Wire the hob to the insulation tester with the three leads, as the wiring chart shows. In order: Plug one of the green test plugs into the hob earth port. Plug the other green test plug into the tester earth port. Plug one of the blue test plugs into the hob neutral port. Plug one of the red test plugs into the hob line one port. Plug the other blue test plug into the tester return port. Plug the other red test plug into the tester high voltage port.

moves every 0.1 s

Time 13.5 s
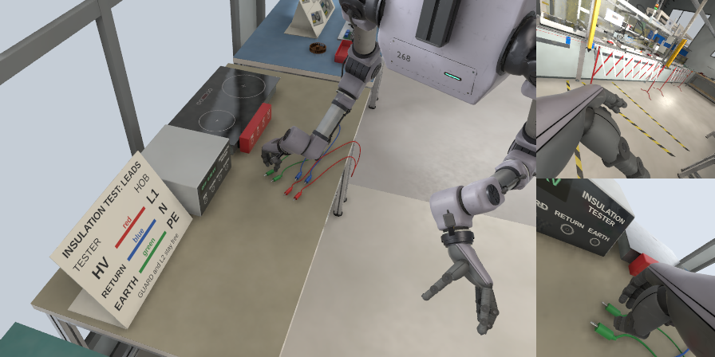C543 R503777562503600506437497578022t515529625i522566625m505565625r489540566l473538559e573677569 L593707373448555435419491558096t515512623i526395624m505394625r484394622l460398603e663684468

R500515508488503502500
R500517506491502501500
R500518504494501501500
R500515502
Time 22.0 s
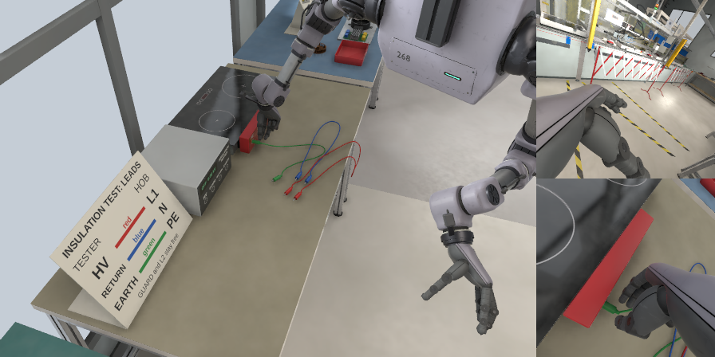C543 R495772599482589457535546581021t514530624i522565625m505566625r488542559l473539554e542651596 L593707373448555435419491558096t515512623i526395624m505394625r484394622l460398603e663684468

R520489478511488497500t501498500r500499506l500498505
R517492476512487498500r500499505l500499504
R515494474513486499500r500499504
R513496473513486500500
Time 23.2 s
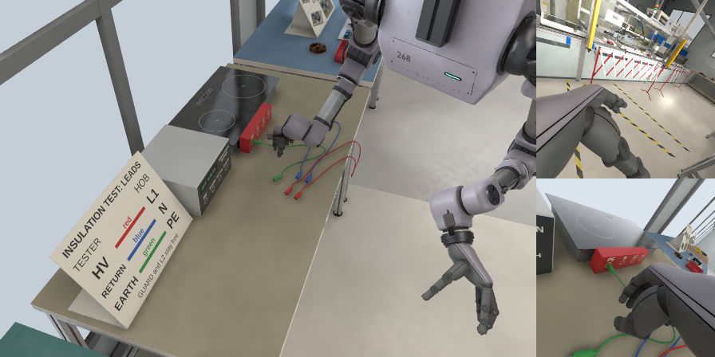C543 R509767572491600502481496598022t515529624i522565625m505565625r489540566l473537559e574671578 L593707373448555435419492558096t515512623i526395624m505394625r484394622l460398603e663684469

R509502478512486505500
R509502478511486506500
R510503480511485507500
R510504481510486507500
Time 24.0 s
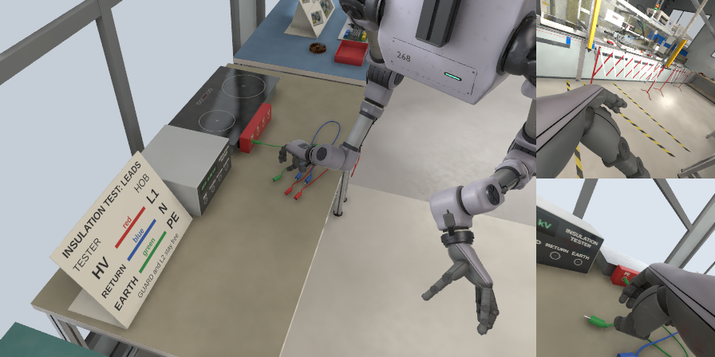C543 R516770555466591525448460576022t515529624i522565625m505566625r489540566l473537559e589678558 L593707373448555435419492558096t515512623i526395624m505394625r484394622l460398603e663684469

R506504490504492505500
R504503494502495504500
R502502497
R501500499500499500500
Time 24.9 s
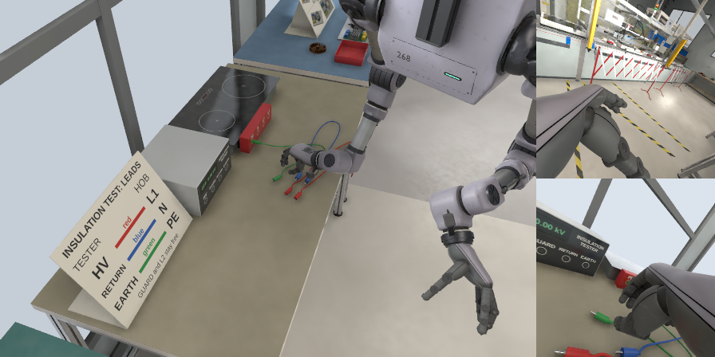C543 R517770553461589525445456571022t515529624i522565625m505566625r489540566l473537559e590679556 L593707373448555435419492558096t515512623i526395624m505394625r484394622l460398603e663684469

R495503504495500494500
R492504505492500491500
R491505506491499489500
R489506507489499487500
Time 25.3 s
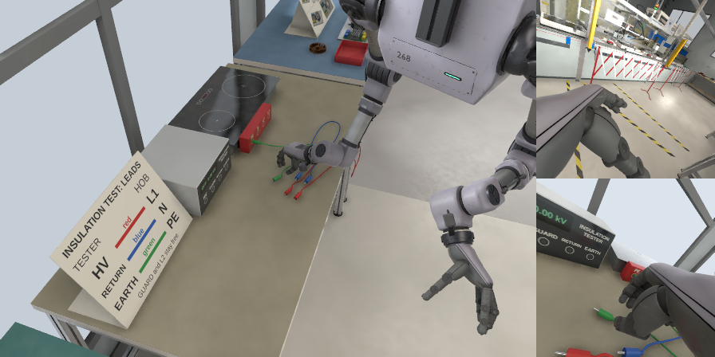C543 R515772554471594516440470574022t515529624i522565625m505566625r489540566l473537559e588677561 L593707373448555435419492558096t515512623i526395624m505394625r484394622l460398603e663684468

R489508508489499486500
R490510507489499487500
R491512506490498488500
R492515506492498489500
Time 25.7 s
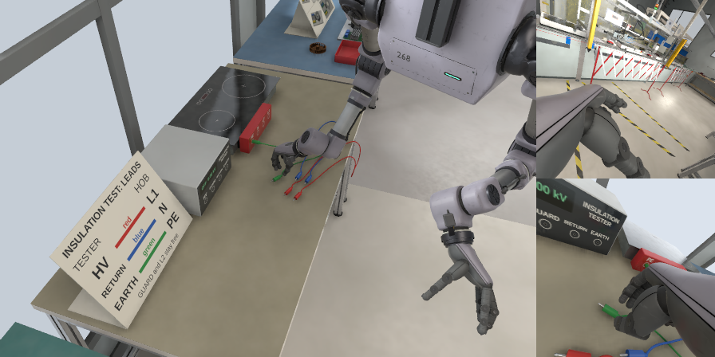C543 R511778557492600498435496576022t515529624i522565625m505566625r489540566l473537559e583675568 L593707373448555435419491558096t515512623i526395624m505394625r484394622l460398603e663684468

R492518505493499490500
R494520502495500493500
R497519501498500496500
R499516501499499498500
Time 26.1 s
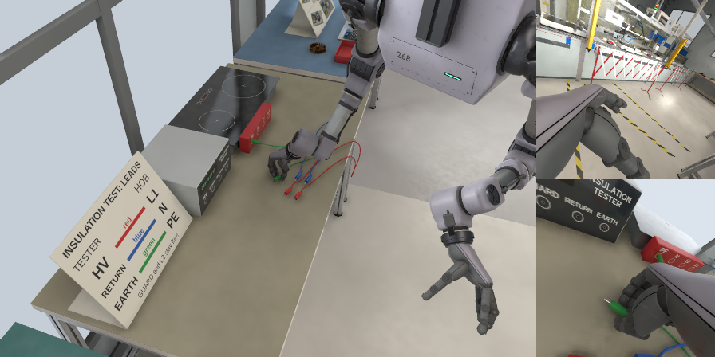C543 R509785558500600492434506575020t515529624i522564625m505564624r489540566l473537559e576677568 L593707373448555435419492558096t515512623i526395624m505394625r484394622l460398603e663684469

R500511501
R502509499
Ri500505502m500505503
Ri500506502m500506503
Ri501507503
Rt500501500i500505502m500504503
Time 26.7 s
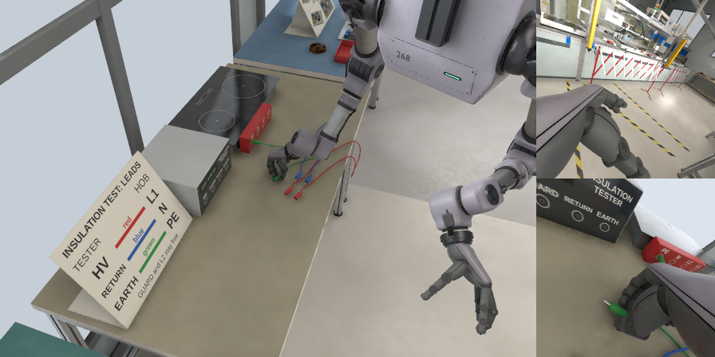C543 R508786559500600492434506575018t515529624i522561624m505561623r489540566l473537559e575678568 L593707373448555435419491558096t515512623i526395624m505394625r484394622l460398603e663684469

Rt500505500i500501502m500500502
R503509497i500500502m500499502
Rt500505500i500500502m500499502
Rt500505500i500499501m500498502
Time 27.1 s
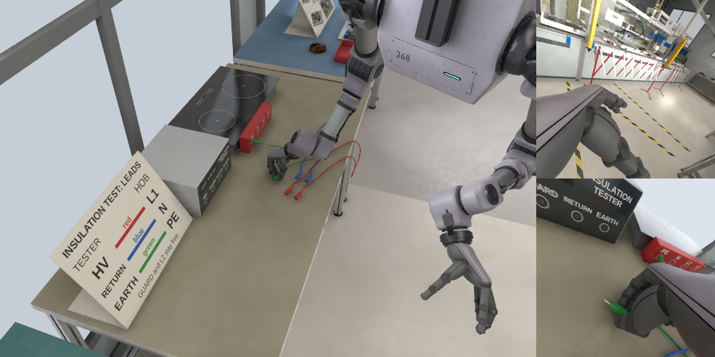C543 R508786559500600493434505575013t515531625i522559624m505559624r489540566l473537559e575678568 L593707373447555435419491558096t515512623i526395624m505394625r484394622l460398603e663684469

Rt500501500i500503501m500498502
R505510496m500497502
Rt501507498i500500501m500501500
Rt502517495i500495499m500497499r500500498l500501498
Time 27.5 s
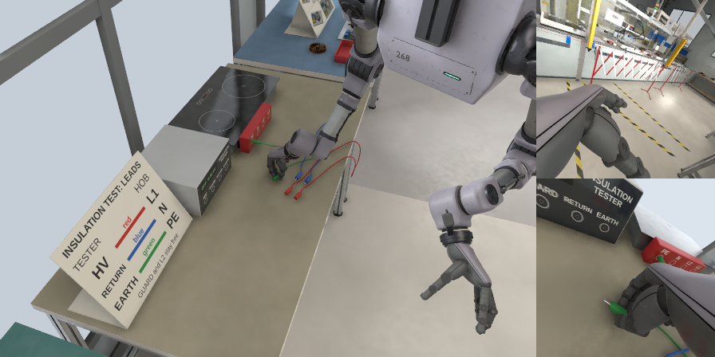C543 R508786559500600493434506575010t515532625i521558624m505556624r489540566l473537559e575678568 L593707373447555435419491558096t515512623i526395624m505394625r484394622l460398603e663684469

Rt503527490i499491497m500493496r500500497l500500497
Rt503528488i499489496m500491495r500500497
Rm500491496r500500497l500500498
Rt503526489r500500497l500500498
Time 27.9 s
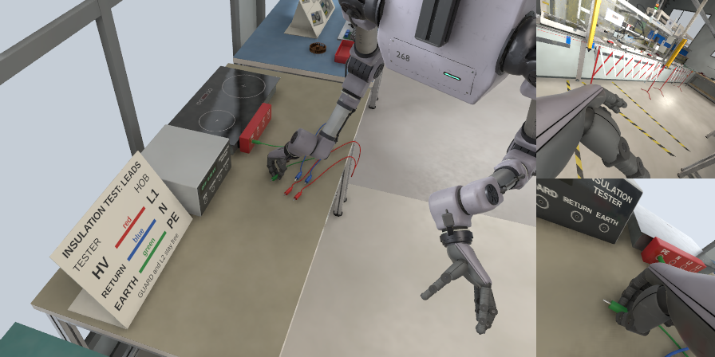C543 R508786559500600492434505575006t515536624i521558624m505556623r489540563l473537557e575678568 L593707373447555435419491558096t515512623i526395624m505394625r484394622l460398603e663684469

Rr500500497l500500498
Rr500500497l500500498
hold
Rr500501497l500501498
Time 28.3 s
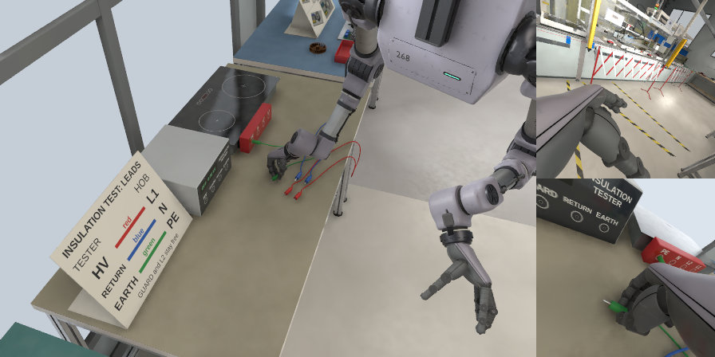C543 R508786559500600493434505575006t515536624i521558624m505556624r489540559l473538554e575678568 L593707373447555435419491558096t515512623i526395624m505394625r484394622l460398603e663684469

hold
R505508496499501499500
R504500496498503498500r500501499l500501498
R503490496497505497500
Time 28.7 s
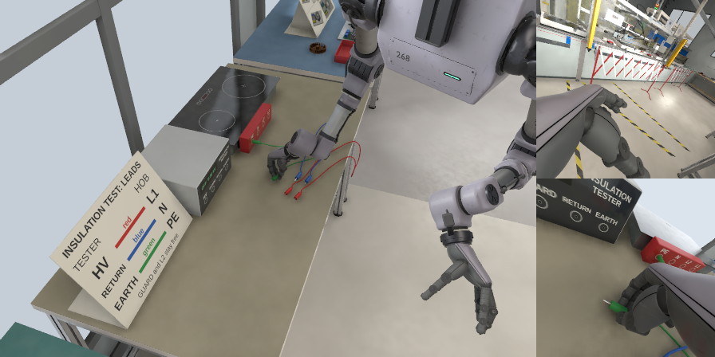C543 R508786558500600492435507576006t515536624i522559625m505557624r488541557l473539552e575678568 L593707373448555435419491558096t515512623i526395624m505394625r484394622l460398603e663684469

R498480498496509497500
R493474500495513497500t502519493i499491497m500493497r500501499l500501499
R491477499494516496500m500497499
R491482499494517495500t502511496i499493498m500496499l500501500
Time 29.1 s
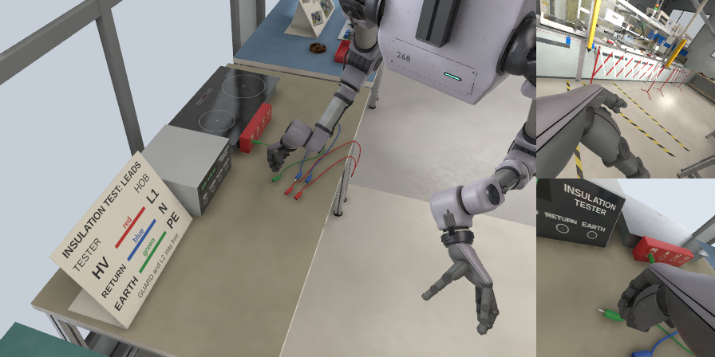C543 R507777557503599484450515585000t515547620i521555624m505552622r488543555l472540550e574674574 L593707373448555435419491558096t515512623i526395624m505394625r484394622l460398603e663684468

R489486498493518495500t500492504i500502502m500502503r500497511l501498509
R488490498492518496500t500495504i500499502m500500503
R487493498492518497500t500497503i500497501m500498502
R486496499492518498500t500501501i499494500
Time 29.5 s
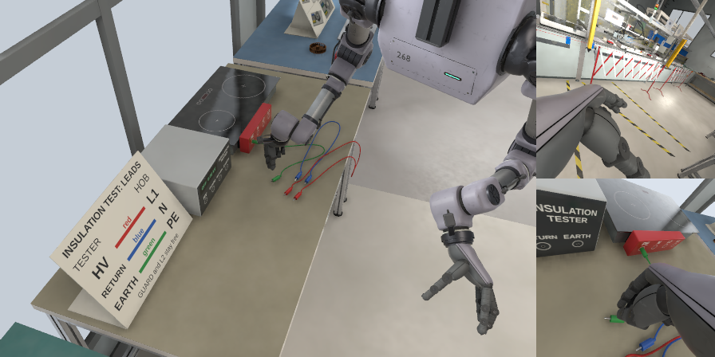C543 R502772556502596472475527593000t515542624i521555626m505553626r489540566l473538559e566671579 L593707373448555435419491558096t515512623i526395624m505394625r484394622l460398603e663684468

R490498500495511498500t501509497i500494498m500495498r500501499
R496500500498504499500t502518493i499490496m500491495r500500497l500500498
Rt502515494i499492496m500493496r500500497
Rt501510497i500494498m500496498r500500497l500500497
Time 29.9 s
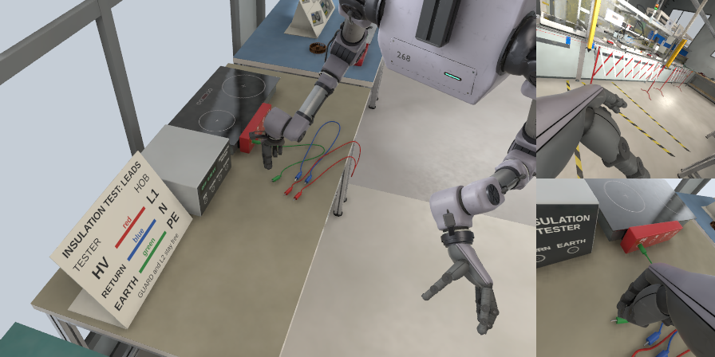C543 R499771556500595468485532594000t515544624i521552626m505549625r489540564l473538558e562670581 L593707373448555435419492558096t515512623i526395624m505394625r484394622l460398603e663684468

Rt501503499i500497499m500499500r500500497
R501500500t500502499i500498499l500500498
R503498499503498501500t500498499i500502500m500504500r500500501l500500501
R506496498507497503500t500490500i501509500m500511500r500500503l500500502
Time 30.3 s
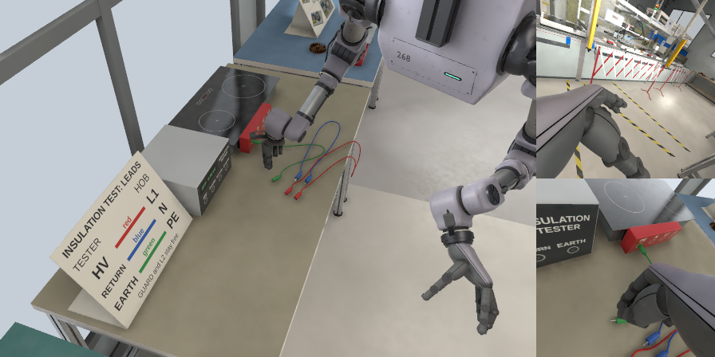C543 R500771556500595469483530594000t515542624i521554626m505551625r489540561l473538556e563671580 L593707373448555435419491558096t515512623i526395624m505394625r484394622l460398603e663684469

R509495497510495504500t500486500i501511500m500514500r500500505l500500504
R511495496513493505500t500487501i501510500
R513495496515492507500t500494500
R515496496515491508500t500498500i500502500m500502500
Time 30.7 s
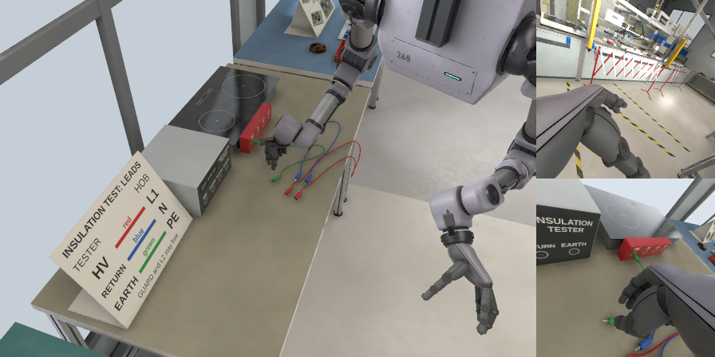C543 R504769555495599486473512596021t515529624i522565626m505564625r489540566l473538560e572675574 L593707373448555435419492558096t515512623i526395624m505394625r484394622l460398603e663684469

R516498497515491509500
R515499497515491510500
R515501496515491510500
R515502496515490510500
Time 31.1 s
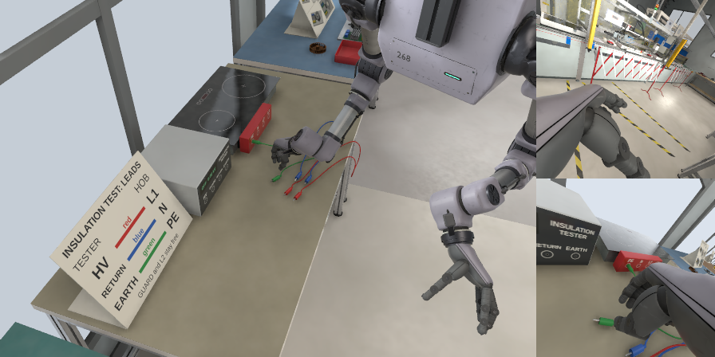C543 R510768555483598507461487591021t515529624i522565626m505565625r489540566l473538560e583677564 L593707373448555435419492558096t515512623i526395624m505394625r484394622l460398603e663684469

R515504496514490510500
R514504497512491510500
R512505498510492509500
R510505498508493508500
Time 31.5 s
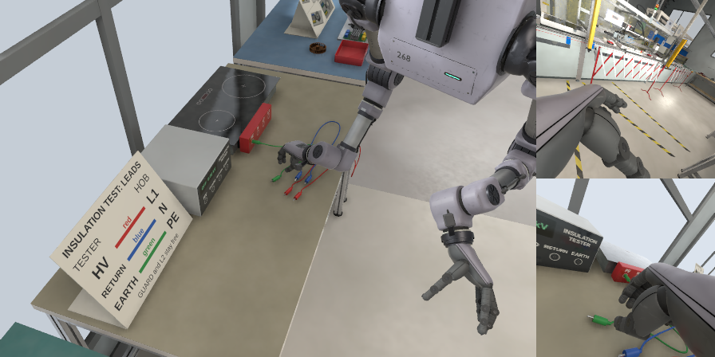C543 R514769554470593520453467582022t515529624i522565626m505565625r489540566l473538560e589678558 L593707373448555435419492558096t515512623i526395624m505394625r484394622l460398603e663684469

R508505498506494506500
R506503499504496504500
hold
hold
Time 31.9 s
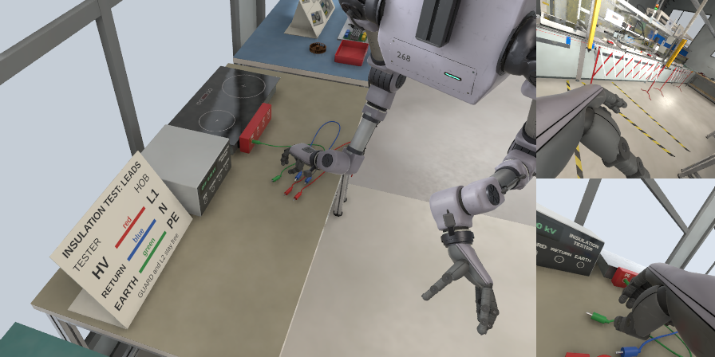C543 R517770553461589525450457575022t515529624i522565626m505565625r489540566l473538560e590679555 L593707373448555435419492558096t515512623i526395624m505394625r484394622l460398603e663684469

hold
R497502502498500497500
R495503503495499494500
R491504505492498491500
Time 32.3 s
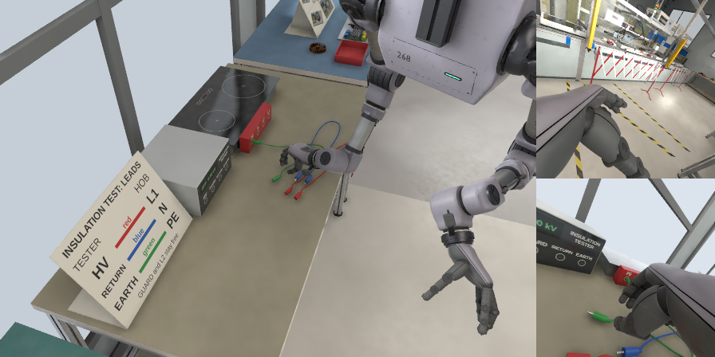C543 R516771554464591522448461576022t515529624i522565626m505565625r489540566l473538560e589678557 L593707373448555435419492558096t515512623i526395624m505394625r484394622l460398603e663684468

R491505506491497489500
R488507506489496487500
R488508506489496486500
R488510506490496487500
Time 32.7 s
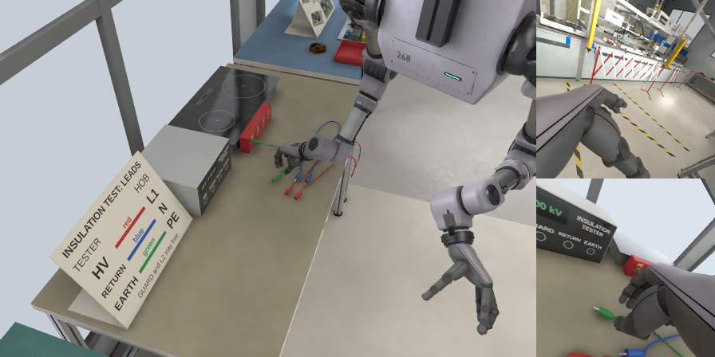C543 R512774556480598507440483578022t515529624i522565626m505565625r489540566l473538560e585676565 L593707373448555435419491558096t515512623i526395624m505394625r484394622l460398603e663684468

R490512504491496487500
R491515504492496489500
R492518503493497491500
R494520503496498493500
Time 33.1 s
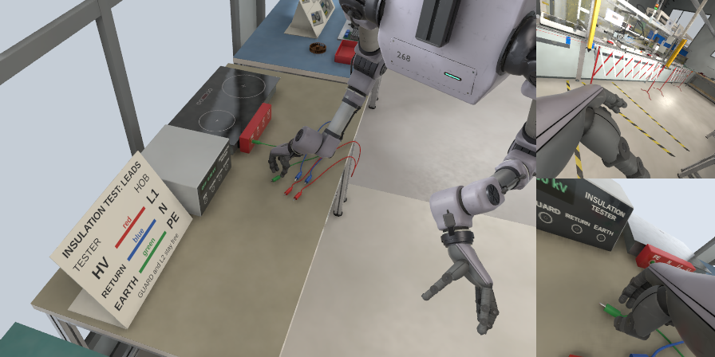C543 R509781557496600494434502575022t515529624i522565626m505565625r489540566l473538560e578676569 L593707373448555435419491558096t515512623i526395624m505394625r484394622l460398603e663684468

R497520501498499495500
R499516501499499498500
R500511501
hold
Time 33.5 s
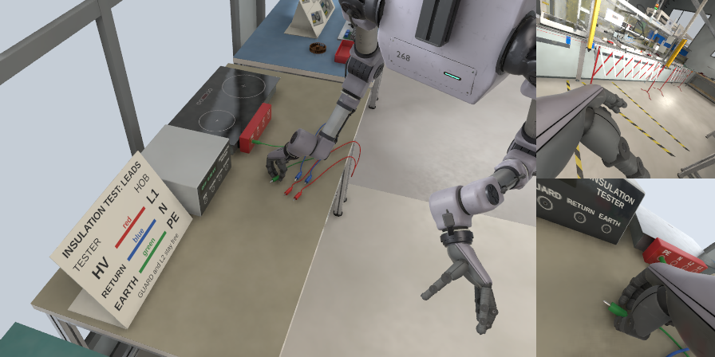C543 R507786558500600492433506574018t515529624i522561624m505561623r489540566l473538560e575678568 L593707373448555435419491558096t515512623i526395624m505394625r484394622l460398603e663684469

Ri500505502m500505503
R504509497i501506502m500506503
Ri501507502m500507503
Rt500502500i500505502m500504503
Rt500505500i500501502m500499502
R504509498
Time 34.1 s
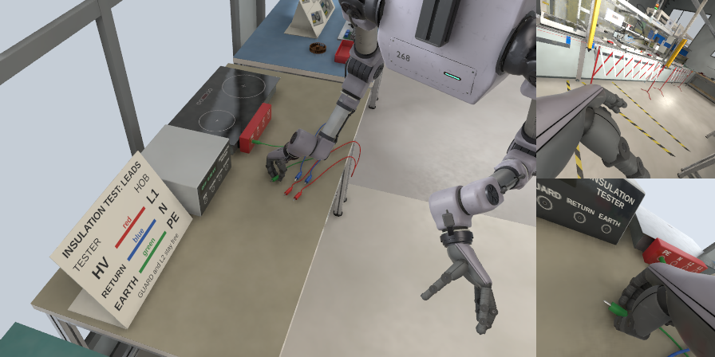C543 R507786558500600493433505574017t515529624i522561624m505561623r489540566l473538560e575678567 L593707373448555435419491558096t515512623i526395624m505394625r484394622l460398603e663684469

Rt500506500i500500502m500498502
Rt500506500i500499501m500498502
Rt500507500i500498501m500498502
Rt500502499i500497501m500497501
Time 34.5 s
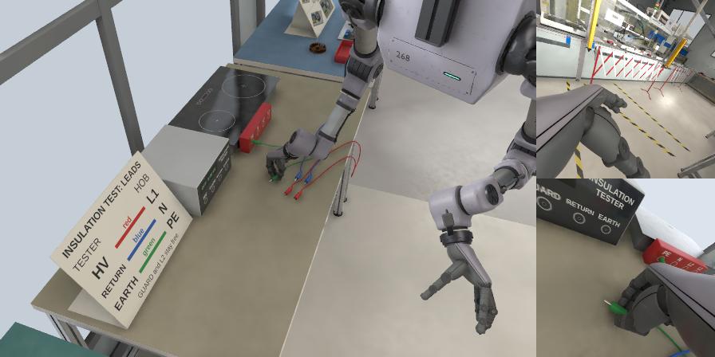C543 R507786559500600492433505574012t515531625i521559625m505558624r489540566l473538560e575678568 L593707373447555435419491558096t515512623i526395624m505394625r484394622l460398603e663684469

Rt501505499i500501501m500501501
Rt502515495i500497498m500498498r500500498l500500499
Rt503525491i499493496m500494496r500500497l500500497
Rt503530487i499489495m500490495r500500497
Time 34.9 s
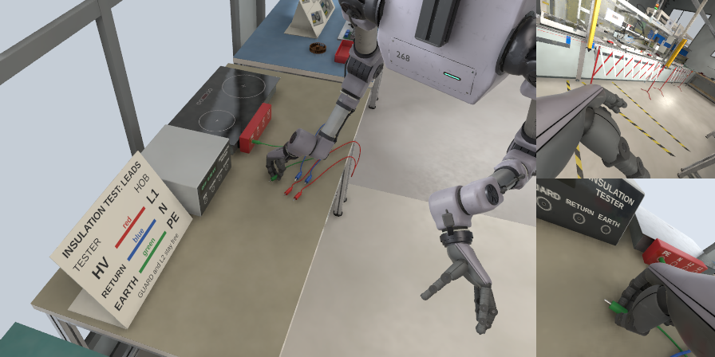C543 R507786559499600493433505574009t515533625i521558624m505557624r489540565l473538559e575678568 L593707373447555435419491558096t515512623i526395624m505394625r484394622l460398603e663684469

Rt503528488r500500497l500500498
Rr500500497l500500498
Ri499489497r500500497l500500498
Rr500500497l500500498
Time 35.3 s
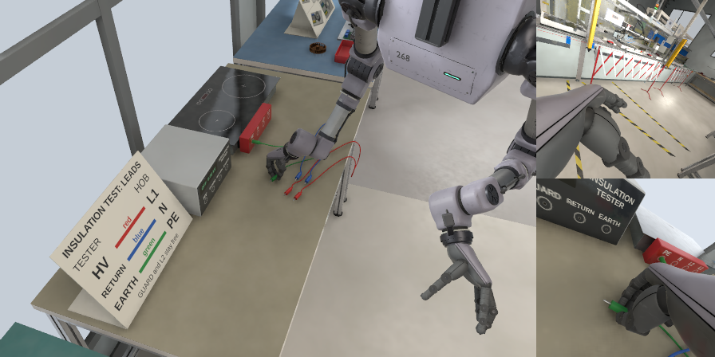C543 R507786558500600492433506574006t515536624i521558624m505556623r489540561l473538555e575678568 L593707373447555435419491558096t515512623i526395624m505394625r484394622l460398603e663684469

hold
Rr500501497l500501498
hold
R505508497
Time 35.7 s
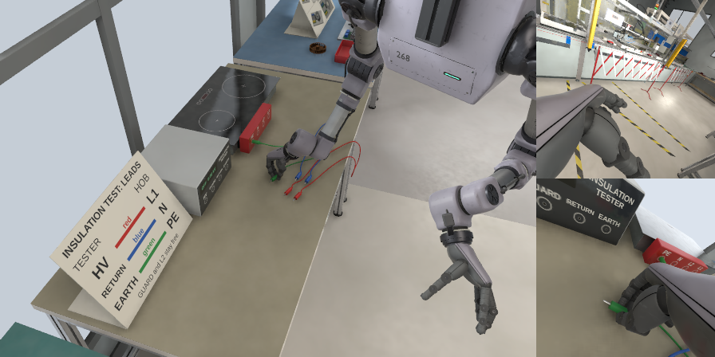C543 R507786558499600492433505574006t514535624i521558624m505556623r488541558l473539554e575678568 L593707373447555435419491558096t515512623i526395624m505394625r484394622l460398603e663684469

R505501497499502498500r500501499l500501498
R504493497498505498500
R500483499496509497500
R494476501495511497500t503523491i499489496m500491496r500501499l500501499
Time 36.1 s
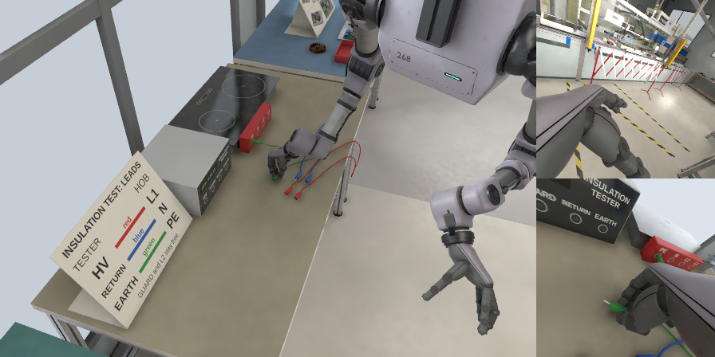C543 R508783557501599489439509578006t514536624i521559625m505557624r488542556l472540551e575676570 L593707373448555435419492558096t515512623i526395624m505394625r484394622l460398603e663684468

R492477500495514496500t503520493i499491497m500492497
R492481498494516496500t503522491i499489496m500491496
R491486498493516496500t503525490i499487496m500489495
R490489500494516496500t504526489i499486495m500488494
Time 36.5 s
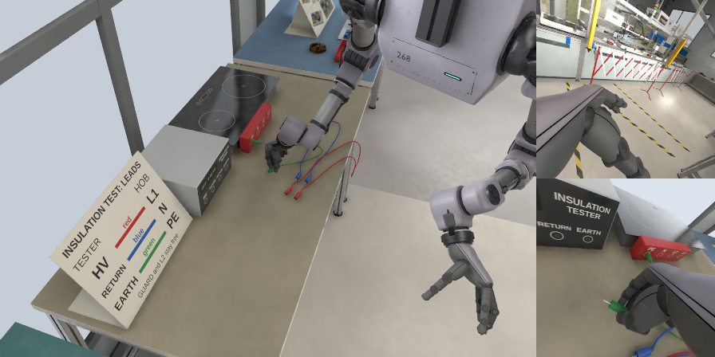C543 R505775557503598481455518587007t515537624i522559625m505558625r488543555l472541551e571673576 L593706373448555435419491558096t515512623i526395624m505394625r484394622l460398603e663684468

R489492499493516496500
R488494498493516497500t504526489
R488497499493516498500t503523491i499488495m500489495
R487498499493517498500t502519493i499490496m500491496
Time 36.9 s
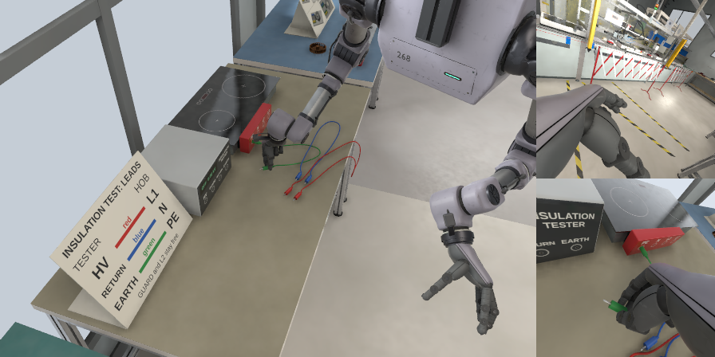C543 R500772556501596471477529593006t515537624i522559626m505558625r488543555l472541551e563671580 L593707373448555435419491558096t515512623i526395624m505394625r484394622l460398603e663684468

R486500500493517499500 L500500500
R486502500493516499500t503522492i499489496m500490496
R485504500492516500500t503519493i499490497m500491496
R483505501492517500500t503520492i499489496
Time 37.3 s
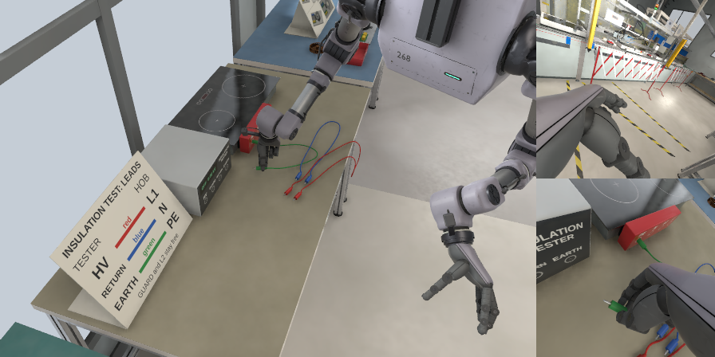C543 R495772555495592461501539592007t514537624i522560625m505558625r488543555l472541551e555670582 L593706373448555435419492558096t515512623i526395624m505394625r484394622l460398603e663684468

R483507502493516501500t503523491i499487496m500489495
R483507502493515501500t503525489i499486495m500487494
R484508502494513501500t504527488i499485494
R485507503495511501500t503524490i499486495m500488494
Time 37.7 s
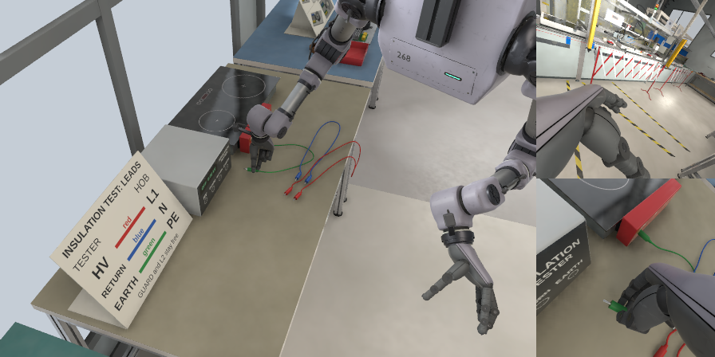C543 R486775556482587454522550584006t514537624i522559626m505558625r488543555l472541551e549670581 L593706373448555435419491558096t515512623i526395624m505394625r484394622l460398603e663684468

R488507502497508501500t503522491i499488495m500489495
R491506503498506501500t503519493i499489496m500490496
hold
hold
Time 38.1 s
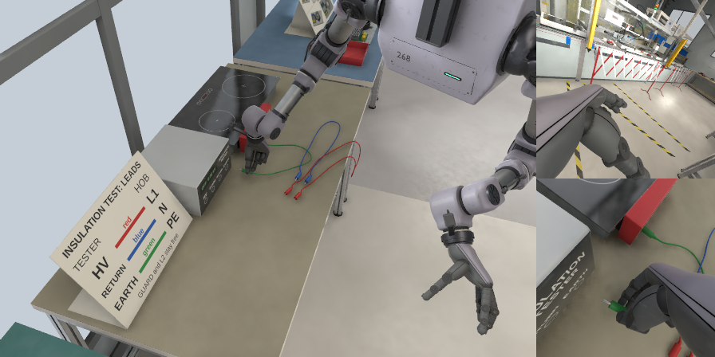C543 R482777557477585452529553580007t514537624i522559626m505558626r488543555l472541551e546671580 L593706373448555435419492558096t515512623i526395624m505394625r484394622l460398603e663684468

hold
R492502503499502497500
R483503506498504494500
R478501506498503495500t503521492m500490495
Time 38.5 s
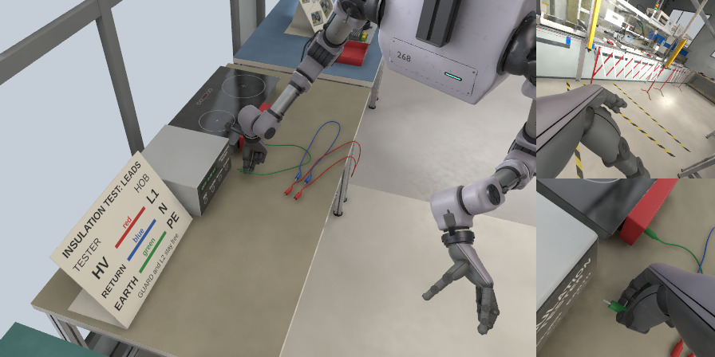C543 R479778558479585451533553578007t514537624i522559626m505558626r488543555l472541551e542671578 L593707373448555435419492558096t515512623i526395624m505394625r484394622l460398603e663684468

R483500505499502497500t503524490i499487495m500489494
R487500505t503520492i499489496m500490495
R488500505
R488500504t503520493
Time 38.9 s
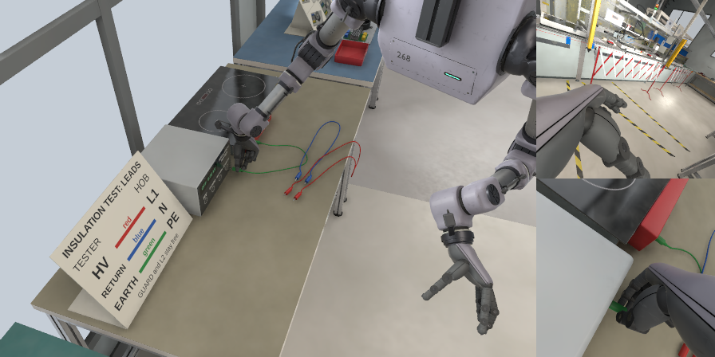C543 R473778560480585451536553577006t515537624i522559626m505558625r488543555l472541551e536671576 L593707373448555435419492558096t515512623i526395624m505394625r484394622l460398603e663684468

R489500503
R490499503
R491498502502500500500
R490497501508500499500t503523491i499488496m500489495
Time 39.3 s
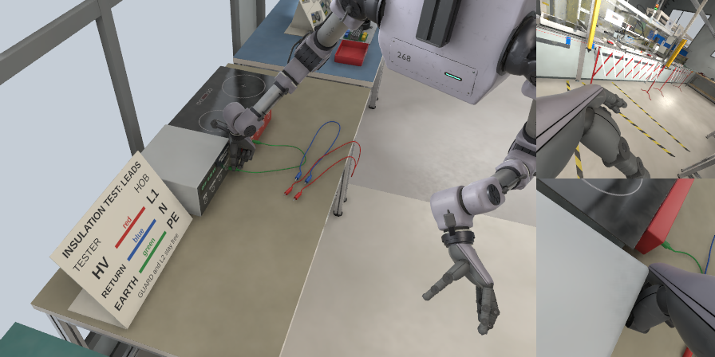C543 R469778561481585452536552577007t514537624i522559625m505558625r488543555l472541551e533672574 L593707373448555435419492558096t515512623i526395624m505394625r484394622l460398603e663684468

R490497498514500496500t504525489i499487495m500488494
R490497497518499495500t504528488i499485494m500486493
R489496497519499495500
R489496497519500495500t505527488
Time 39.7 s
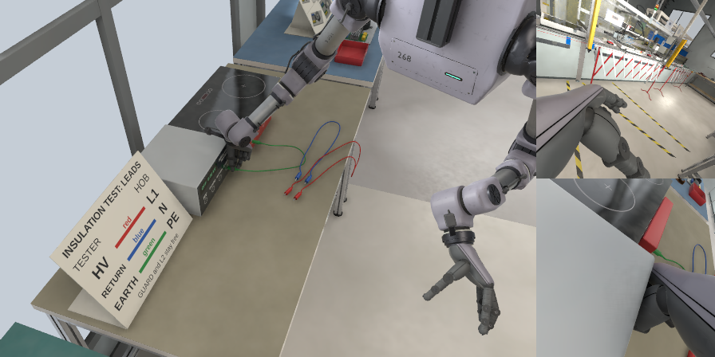C543 R468778561488595472539531587006t513538624i522559626m505558626r488543555l472541551e531678564 L594706373448555435419492558096t515512623i526395624m505394625r484394622l460398603e663684469

R488496497519500495500
R487497497519500496500
R487497498517499497500
R488496500505499501500
